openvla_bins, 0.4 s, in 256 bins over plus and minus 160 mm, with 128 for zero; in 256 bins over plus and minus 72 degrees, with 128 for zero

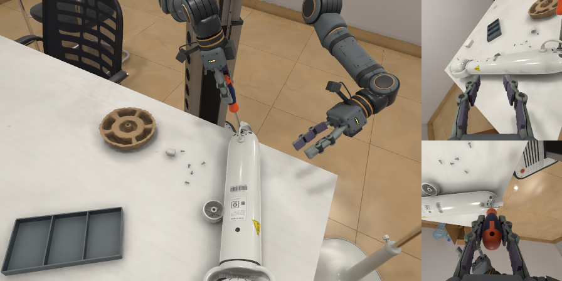R 47 -129 762, 30 69 66, 21 -72 66, 30. L 233 16 695, -80 60 2, -20 -28 94, 50. Camera 683, 9 -66 -74

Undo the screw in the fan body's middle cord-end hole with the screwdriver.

129 127 128 153 185 183 3 128 128 128 128 128 128 120
